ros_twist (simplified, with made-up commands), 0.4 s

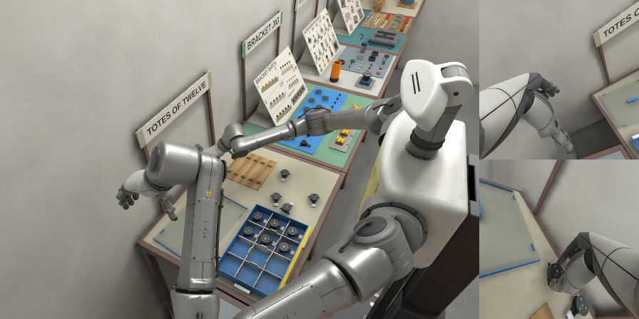R 759 -197 51, 5 2 -100, 87 49 5, 19, tips 14 26 134, 16 75 136, 7 47 73, -11 45 65. L 602 306 490, 0 0 -100, -100 0 0, 104, tips 9 10 133, 25 -112 135, 6 -113 135, -11 -113 131. Base. Camera 185 668 1133, 32 -64 -70, -91 -41 -3

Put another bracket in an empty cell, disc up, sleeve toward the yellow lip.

right_twist: {linear: {x: -0.118, y: 0.084, z: 0.068}, angular: {x: 0.00, y: 0.01, z: 1.06}}
right_gripper: {position: 0.005}
right_thumb: {thumb_x: 0.000, thumb_y: 0.000, thumb_z: 0.000}
right_index: {index_x: 0.000, index_y: 0.000, index_z: 0.000}
right_middle: {middle_x: 0.000, middle_y: 0.000, middle_z: 0.000}
right_ring: {ring_x: 0.000, ring_y: 0.000, ring_z: 0.000}
left_twist: {linear: {x: -0.001, y: -0.001, z: 0.000}, angular: {x: 0.00, y: 0.00, z: 0.00}}
left_gripper: {position: 0.104}
left_thumb: {thumb_x: 0.000, thumb_y: 0.000, thumb_z: 0.000}
left_index: {index_x: 0.000, index_y: 0.000, index_z: 0.000}
left_middle: {middle_x: 0.000, middle_y: 0.000, middle_z: 0.000}
left_ring: {ring_x: 0.000, ring_y: 0.000, ring_z: 0.000}
cmd_vel: {linear: {x: 0.000, y: 0.000}, angular: {z: 0.000}}
